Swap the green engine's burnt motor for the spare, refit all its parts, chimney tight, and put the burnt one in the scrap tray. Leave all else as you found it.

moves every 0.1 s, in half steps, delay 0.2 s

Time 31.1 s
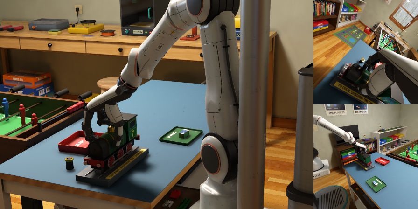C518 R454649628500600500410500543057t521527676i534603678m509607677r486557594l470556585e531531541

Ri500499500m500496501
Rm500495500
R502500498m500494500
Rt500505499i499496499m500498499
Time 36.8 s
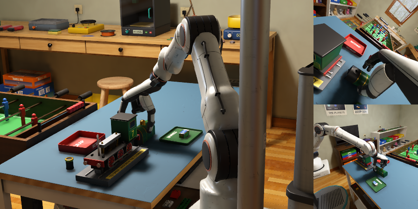C518 R478660695500600500410500543067t521521677i534610678m509610678r486559585l468558577e528559590

R487404459r500500503l501500502
R479416436500500498500r500500503l501500502
R473432418502500498500r500500503
R470446408r500500503
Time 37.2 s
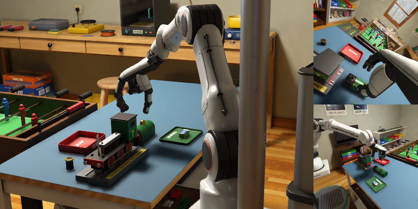C518 R475639689500600501410500543066t521523677i534610678m509610678r486557590l470556583e528551582

R468460402
R465470397500500498500
R465482397502500498500
R465492395
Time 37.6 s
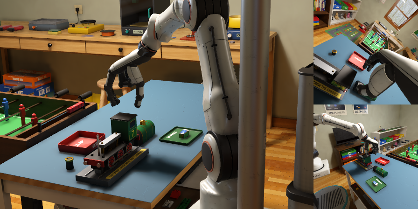C518 R468629669501600502410500543066t521523677i534610678m509610678r486557594l470556584e529539564

R465504395
R466516401500500498500
R468532408
R476542428500498500500
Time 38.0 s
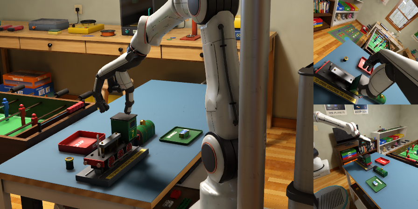C518 R461628647502600504410500544066t522523677i534610678m509610678r486557594l470556584e531532545

R486542455
R496532480
R500518494
hold
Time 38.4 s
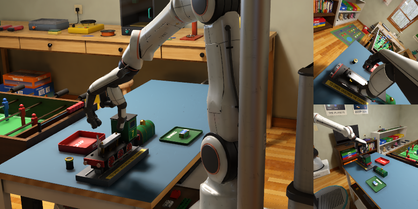C518 R456636633502600505410500543066t522523677i534610678m509610678r486557594l470556584e533531537

R502498502500500500500
hold
R502500500t500503500i500497500m500496500
R502508500t500509500i500491500m500491500
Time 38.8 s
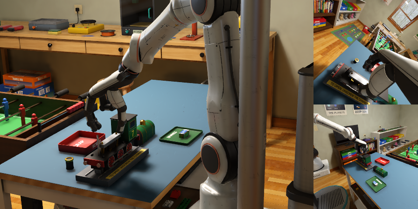C518 R456638633502600505410500543066t522523677i534610678m509610678r486557594l470556584e533531538

R502518502t500512500i500487500m500487500
R502528502t500511500i500487500m500487500
R502534502t500510500i500487500m500487500
R502530500t500510500i500487500m500487500
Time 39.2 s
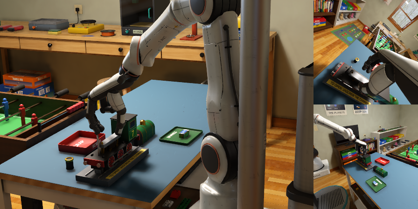C518 R456641634502600505410500543045t522533677i534599678m509598678r486557594l470556584e532531539

R500518500t500510500i500494500m500494500
R500506500t500510500i500494500m500495500
Rt500503499i499497499m500497498r500500499
R502500498t501509496i498494497m499493496r500500496l500501497
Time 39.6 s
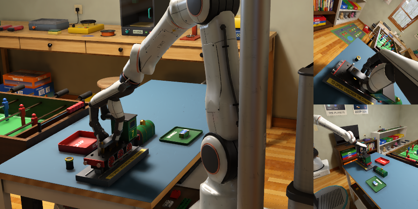C518 R456646634503600505410500543021t522543677i534586678m509586679r486557594l470556584e531531541

Rt501516494i498491496m499490495l501500496
Rm500492497r500500496l501501496
Rt502517495i499491498m500491497r500500496l501501496
Rr500500496
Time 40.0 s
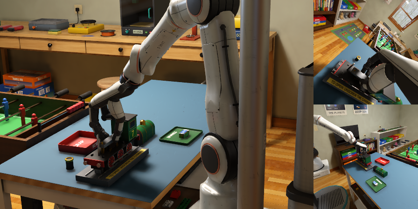C518 R456647634503600505410500543019t521544676i533584677m509584677r486557590l470556581e531531541

Rr500501496l500501497
Rr500501496l500501497
hold
Rr499501496l500501497
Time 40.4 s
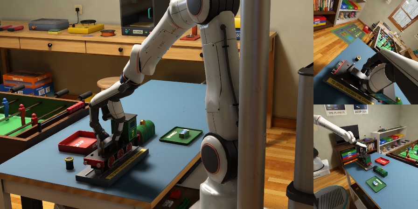C518 R457647634502600505410500543019t522544676i534584678m509584678r486557585l470558577e531531541

hold
hold
R502500500r500502499l500501499
hold
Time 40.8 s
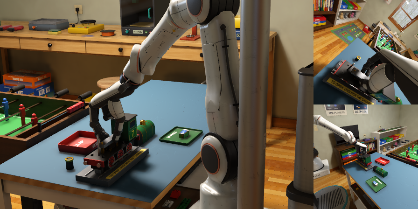C518 R457647634502600505410500543019t522544676i534584678m509584678r486559580l469559573e531531541

hold
Rr499502499
hold
R502494498
R502486498
R502470500
R504450500
R515452493
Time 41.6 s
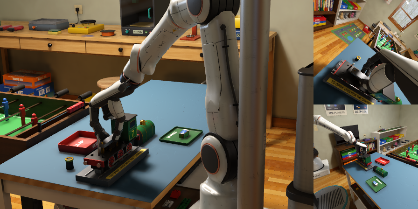C518 R457646634502600505410500543019t522544676i534584678m509584678r485561579l469560573e531531541

R535474483
R554506475
R568530472
R574548470
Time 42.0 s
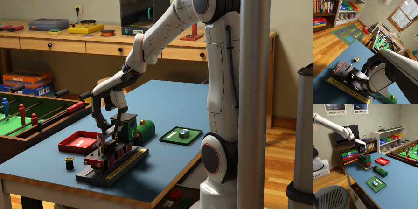C518 R460638632502600505410500543019t522544676i534584678m509584678r485561579l469560573e534530535

R574558470
R572564470
R570568470
R564568473
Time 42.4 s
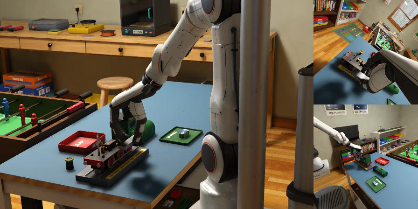C518 R475647626502600505410499543019t522544676i534584678m509584678r485561579l469560573e538530530

R554568475
R537558483
R519546490
R506530498
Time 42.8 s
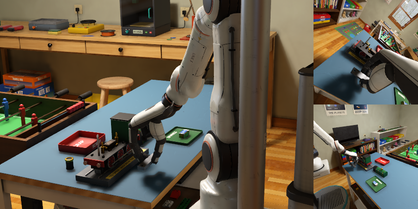C518 R489662620502600505410499543019t522544676i534584678m509584678r485561579l469560573e538530531

R500518500
R500508498
hold
hold
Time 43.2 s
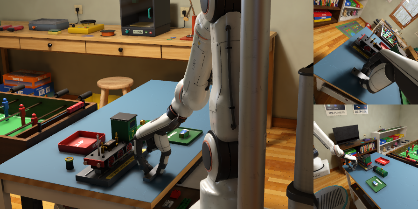C518 R492670619502600505410500543019t522544676i534584678m509584678r485561579l469560573e537530537

hold
R500502500t500508498i499496499m500496498
Rt500501500i500500501m500499500
Rt500499500i500501500m500501500
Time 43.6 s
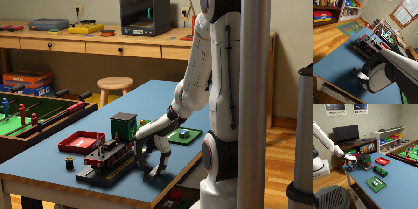C518 R492670619502600505410500543019t522544676i534584678m509584678r485561579l469560573e537530537

R500500500t500499500i500503500m500502500
Rt500499500i500504500m500503500
R500498500t501498500i500504500m500503500
R502490500t500492500i500513500m500511500r500497504l501497503
